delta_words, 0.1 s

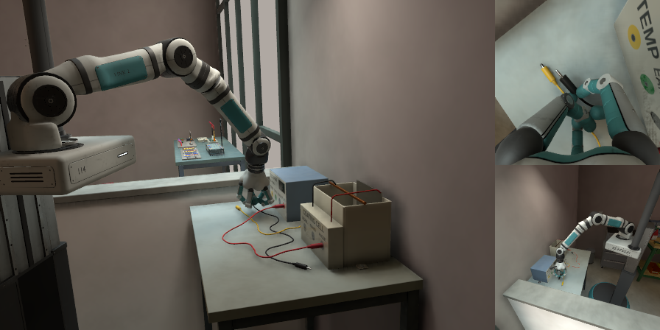R -4 436 1372, -12 95 30, 34 32 -88, 39, tips 0 28 100, 9 -2 134, 16 22 108, -16 22 108, -8 -2 134. Base. Camera 464, -1 20 98, 100 5 0

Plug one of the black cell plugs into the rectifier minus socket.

R left 1 up 3 near 6 tipaway 6 cw 12 tipleft 4t500500501i493501495m500500500r500500500l507500496 B500500500
